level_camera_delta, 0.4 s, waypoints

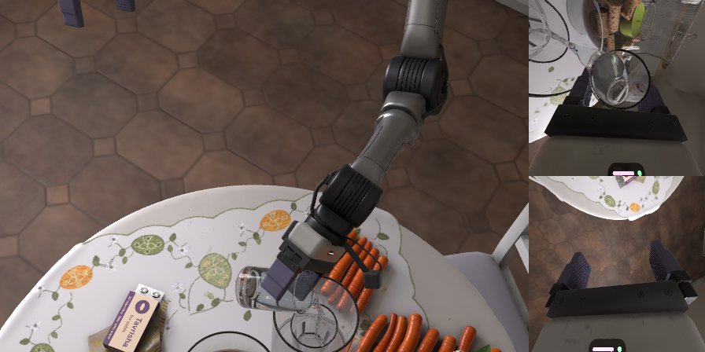R -249 928 880, 7 85 -52, -66 -35 -67, 94. L 49 1102 479, -55 56 -61, -49 -82 -31, 66. Camera 1344, 1 85 52, 100 -2 0

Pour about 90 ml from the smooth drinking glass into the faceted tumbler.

R500500499 L496500498506494507490
